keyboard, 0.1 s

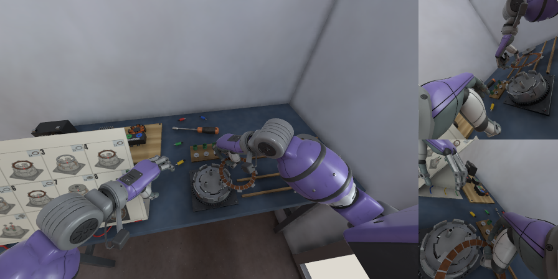R 52 443 307, -4 100 4, -71 -5 70, 7, tips 18 31 107, 18 60 108, 6 45 63, -10 43 55. L -140 426 222, 18 92 34, -44 39 -81, 70, tips 15 -4 125, 21 -89 125, 4 -89 125, -12 -90 122. Base. Camera 539, 0 74 68, 100 0 0

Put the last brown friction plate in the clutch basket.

R> a21 s3 q2 x7
